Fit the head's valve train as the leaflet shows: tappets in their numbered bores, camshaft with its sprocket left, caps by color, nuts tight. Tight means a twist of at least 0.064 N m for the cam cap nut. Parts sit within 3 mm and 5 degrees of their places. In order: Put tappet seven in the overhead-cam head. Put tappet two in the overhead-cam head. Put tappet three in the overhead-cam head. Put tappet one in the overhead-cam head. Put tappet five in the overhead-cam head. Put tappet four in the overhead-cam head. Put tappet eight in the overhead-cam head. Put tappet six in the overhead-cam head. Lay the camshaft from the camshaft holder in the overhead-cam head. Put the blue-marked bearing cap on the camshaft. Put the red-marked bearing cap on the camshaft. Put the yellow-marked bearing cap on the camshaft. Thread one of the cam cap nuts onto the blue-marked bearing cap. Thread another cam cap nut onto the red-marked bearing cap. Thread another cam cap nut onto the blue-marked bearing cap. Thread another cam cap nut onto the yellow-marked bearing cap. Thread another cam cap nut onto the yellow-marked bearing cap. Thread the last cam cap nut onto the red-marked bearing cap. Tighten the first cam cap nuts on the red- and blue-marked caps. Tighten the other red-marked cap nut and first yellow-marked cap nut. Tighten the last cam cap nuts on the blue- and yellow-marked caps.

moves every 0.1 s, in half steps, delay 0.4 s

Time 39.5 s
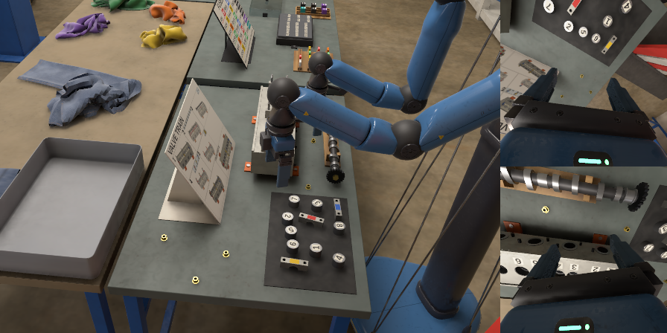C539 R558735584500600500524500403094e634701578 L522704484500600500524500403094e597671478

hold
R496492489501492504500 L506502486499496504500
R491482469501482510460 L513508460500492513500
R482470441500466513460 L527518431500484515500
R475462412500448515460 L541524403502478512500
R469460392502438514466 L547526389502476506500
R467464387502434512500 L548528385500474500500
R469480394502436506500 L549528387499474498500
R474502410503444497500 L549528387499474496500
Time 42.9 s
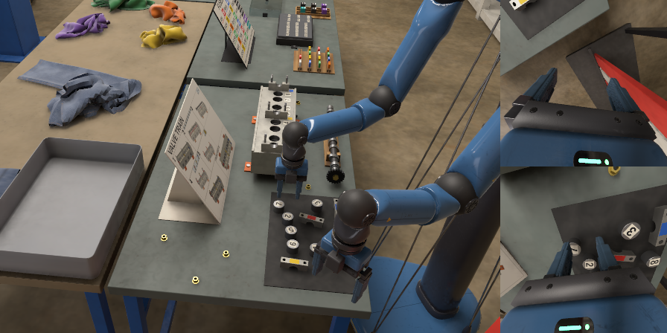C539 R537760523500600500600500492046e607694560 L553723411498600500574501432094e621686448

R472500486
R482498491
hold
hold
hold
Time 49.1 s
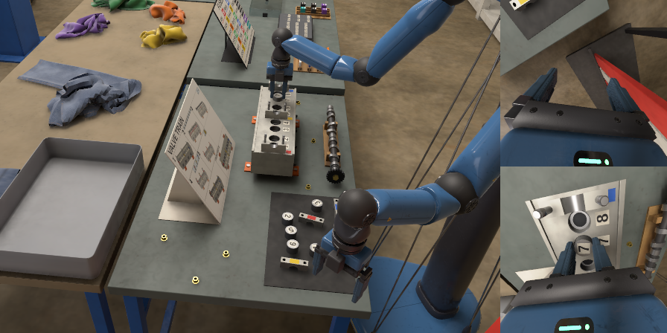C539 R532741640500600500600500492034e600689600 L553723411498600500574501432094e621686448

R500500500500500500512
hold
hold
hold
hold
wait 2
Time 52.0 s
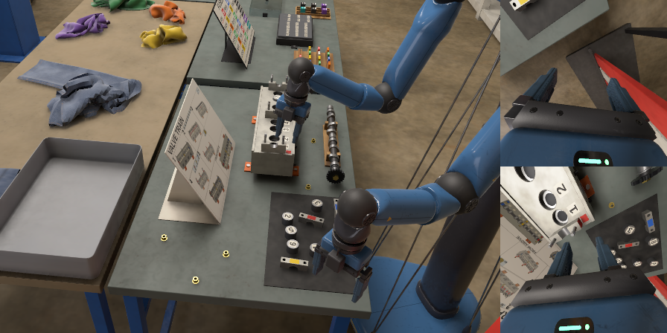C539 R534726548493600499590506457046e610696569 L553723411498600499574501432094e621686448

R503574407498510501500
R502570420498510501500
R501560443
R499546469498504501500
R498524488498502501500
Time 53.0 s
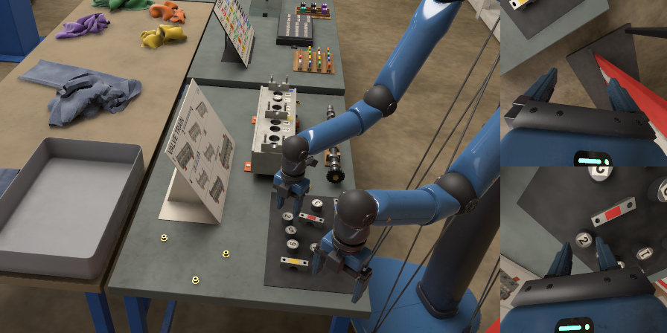C539 R536759506500600501582500442046e600688551 L553723410498600500574501432094e621686448

R500516500
R501532502
R501534502
R500528500
R500514500
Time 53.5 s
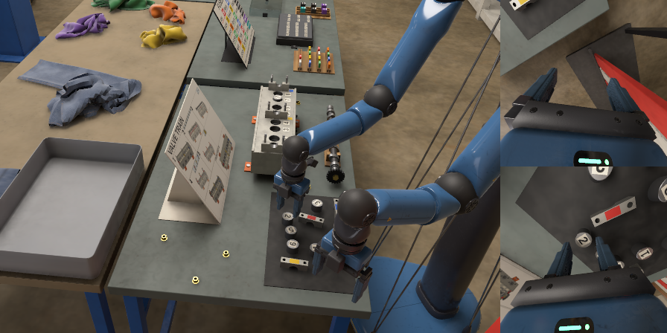C539 R536759506500600500582500443046e600688551 L553723411498600500574501432094e621686448

R500504500
R500500500
R500500500500500500481
R500498500
hold
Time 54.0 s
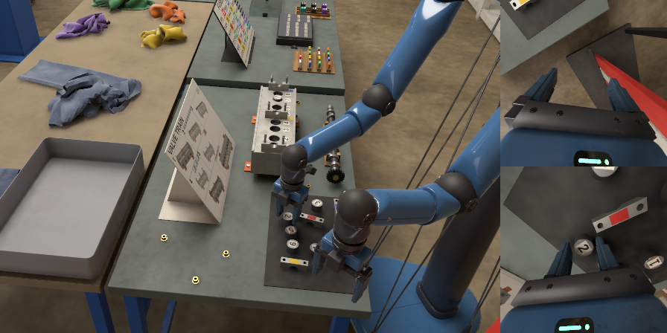C539 R536767506500600500582500443046e599687550 L553723411498600500574501432094e621686448

hold
hold
hold
hold
hold
hold
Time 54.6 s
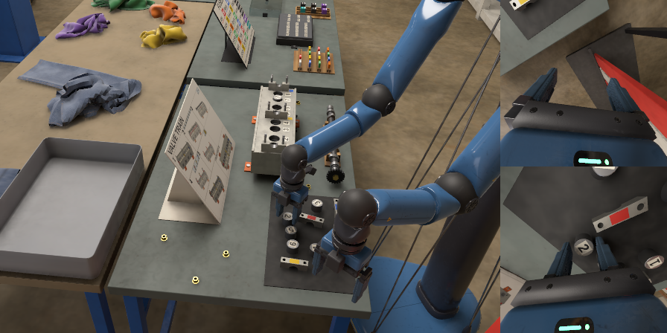C539 R536767506500600500582500443046e599687550 L553723411498600500574501432094e621686448

R500500500500500500490
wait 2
R499476509500498500500
R497450524500496500500
R494428548500490500500
R493418571500484500500
R491412585500482500500
R490414589500482500500
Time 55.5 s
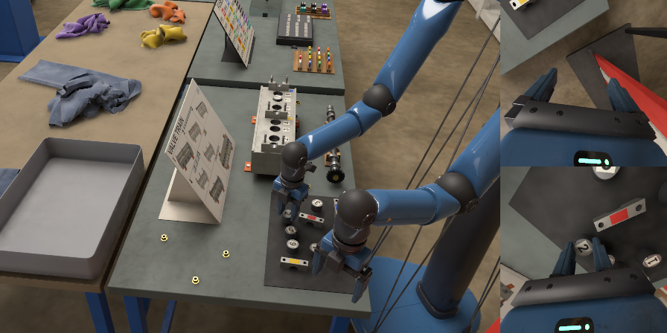C539 R536765506500600500582500443034e599688550 L553723411498600500574501432094e621686448

R488414590502480499500
R486414590502480499500
R486414588500482506500
R485418586497482518500
R484430578498482521500
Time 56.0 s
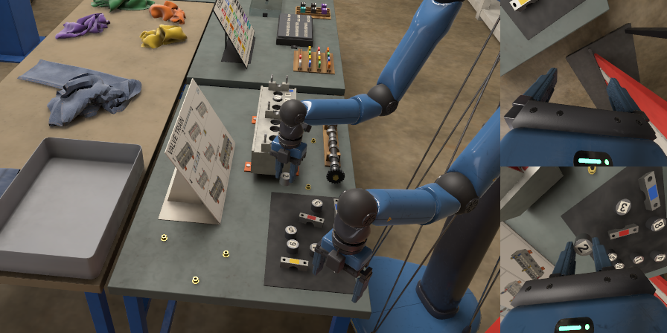C539 R533741528499600499590500456034e605693561 L553723411498600500574501432094e621686448

R488446569500484519500
R490470562502488512500
R491492557503488503500
R492512557505488496500
R493532559507488489500
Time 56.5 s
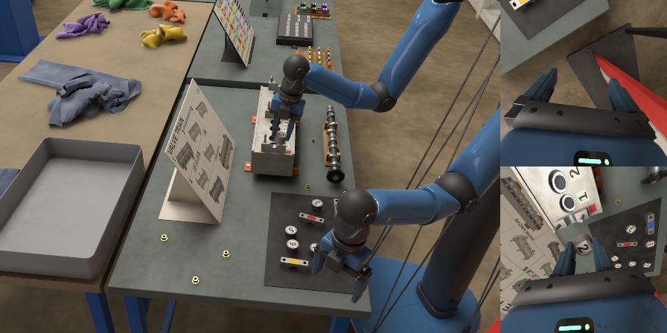C539 R529721548489599497595510471034e606695569 L553723411498600500574501432094e621686448

R497556564506486479500
R497570566503486476500
R499564551502490485500
R499546530503494495500
R500524513
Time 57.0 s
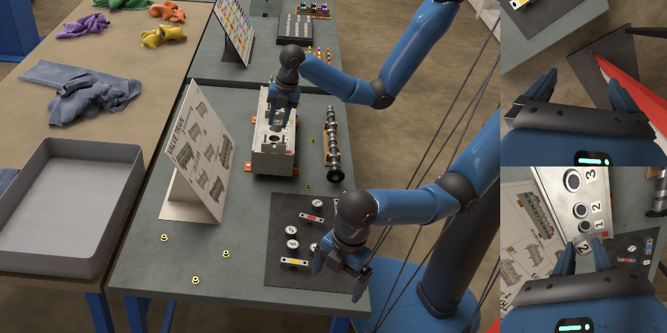C539 R527723566490600499598509485034e606695574 L553723411498600500574501432094e621686448

hold
hold
hold
R502506499
R502512499
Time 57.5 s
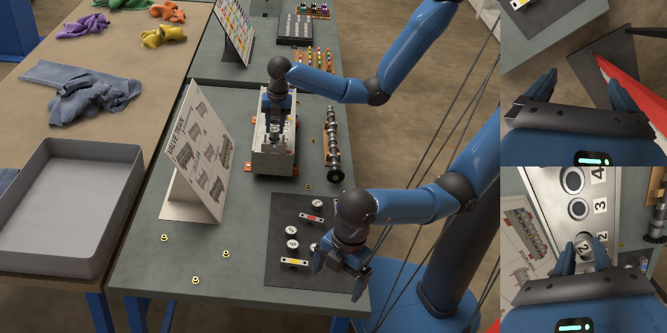C539 R526736576500600500600500491034e604694577 L553723411498600499574501432094e621686448

R502516499
R501518497
R501520497
R500522500
R500514500
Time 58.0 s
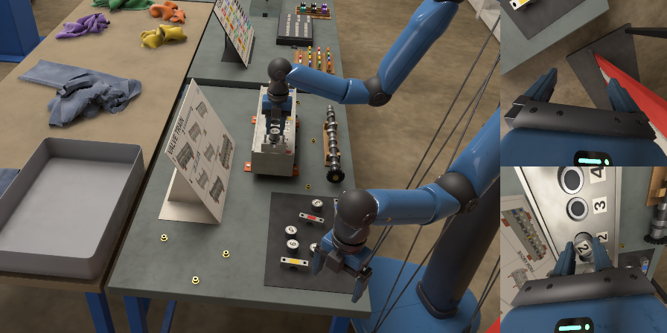C539 R527737576500600500600500491034e605694577 L553723411498600500574501432094e621686448

hold
hold
hold
hold
R500500500500500500514
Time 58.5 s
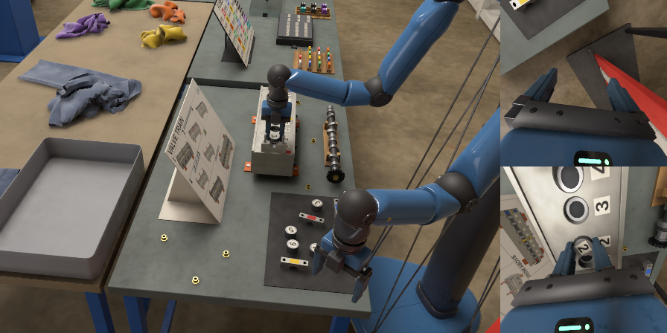C539 R527742576500600501600500491034e605695577 L553723411498600500574501432094e621686448

R500500500500500500512
hold
hold
hold
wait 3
R507478489
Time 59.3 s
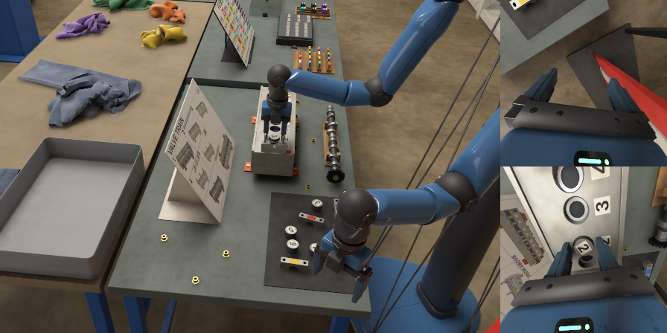C539 R527742576500600500600500491046e605695577 L553723411498600500574501432094e621686448

R517454474
R529436451498500507500
R538428434497500511500
R540436433497500516500
R534452439497500518500
R526472450497500511500
R524492457497500503500
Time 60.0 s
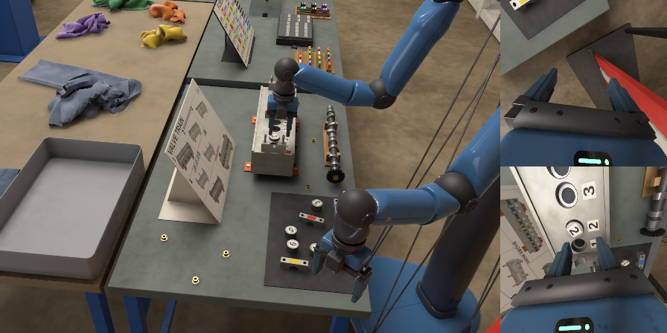C539 R531732568497600500600503491046e608696575 L553723411498600499574501432094e621686448

R528520456498500494500
R536544447500500485500
R543562436503500482500
R550576426505500482500
R552582423503500489500
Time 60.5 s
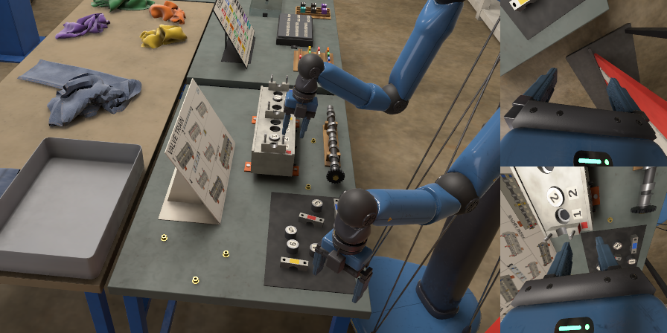C539 R540723553487599498599513491046e617698572 L554723411498600500574501432094e621686448

R550582424
R545580429
R539574438
R528560456
R517544474
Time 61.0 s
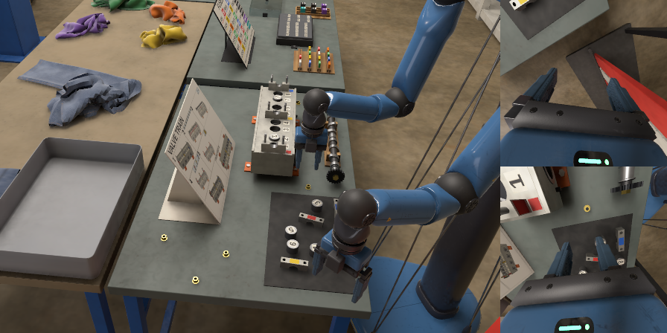C539 R552743534500600501600500491046e621699569 L553723411498600500574501432094e621686448

R507524487
hold
hold
hold
R503516501
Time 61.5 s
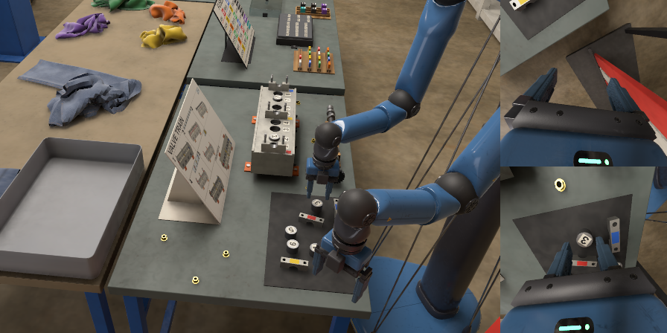C539 R560759521500600501600500491046e625699568 L553723411498600500574501432094e621686448

R503530501
R501532502
R500528500
R500516500
hold
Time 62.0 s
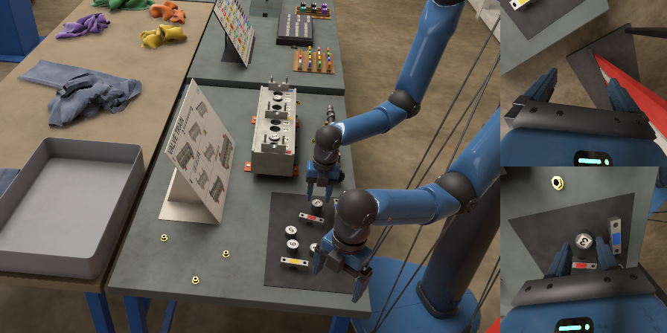C539 R560762521500600500600500491046e625699568 L553723411498600500574501432094e621686448

hold
R503500501500500500481
hold
R500500500
hold
hold
